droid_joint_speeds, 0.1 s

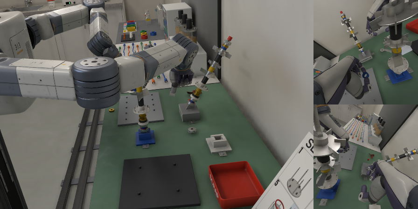R joints 87 23 -90 73 116 -58 -29, 591 13 177, -19 8 -98, 28 96 3, 20, tips 17 23 106, 17 71 107, 7 43 74, -10 41 65, -21 39 59. L joints 95 49 -108 135 43 -75 107, 457 130 147, 2 -16 -99, -99 -14 0, 7, tips 18 -31 105, 18 -62 108, 7 -44 67, -10 -41 60, -22 -40 55. Torso joints 653. Camera 491 -976 612, 3 90 -43, 99 -8 -9

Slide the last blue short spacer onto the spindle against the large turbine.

[-0.19, -0.35, -0.19, -0.63, -0.01, 0.22, -0.75, 0.80, 0.000, 0.000, 0.000, 0.000, 0.000, 0.000, 0.000, 0.000, 0.000, 0.000, 0.000, 0.000, 0.000, 0.000, 0.000, 0.48, 0.10, 0.25, -0.25, 0.89, 0.46, -1.12, 0.94, 0.000, 0.000, 0.000, 0.000, 0.000, 0.000, 0.000, 0.000, 0.000, 0.000, 0.000, 0.000, 0.000, 0.000, 0.000, 0.002]
